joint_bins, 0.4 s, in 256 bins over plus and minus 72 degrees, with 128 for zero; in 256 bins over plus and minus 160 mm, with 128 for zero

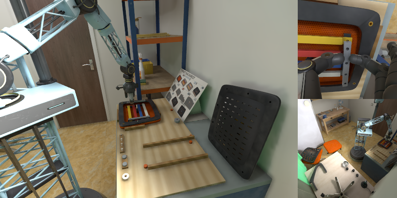R joints -95 55 -1 97 12 25 -59, -18 705 68, -8 6 -99, -79 60 10, 9, tips 0 -18 158, 30 101 173, 0 14 160, -30 100 174. Torso joints 688. Base. Camera 798 -8 588, -60 68 -43, 77 64 -5

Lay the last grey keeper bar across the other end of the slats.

127 128 128 129 128 126 130 0 128 128 128 128 128 128 128 128 128 128 128 128 128 128 128 128
